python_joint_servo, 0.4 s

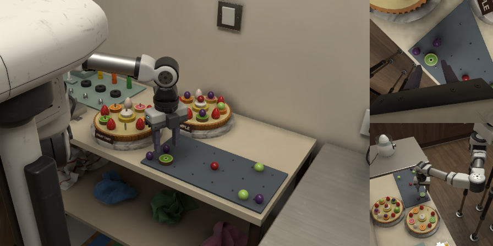R joints -61 96 96 119 88 81 58, 666 11 68, 0 -1 -100, 90 -43 0, 48. Torso joints 679. Base. Camera -147 -550 729, 73 45 -51, 54 -84 3
arm.servo_j([-1.059, 1.677, 1.683, 2.076, 1.529, 1.415, 1.007])
arm.gripper.move(0.048)
torso.move(0.679)
base.move(0.000, 0.000, 0.000)

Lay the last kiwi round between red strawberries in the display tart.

arm.servo_j([-1.057, 1.659, 1.714, 2.076, 1.560, 1.397, 1.005])
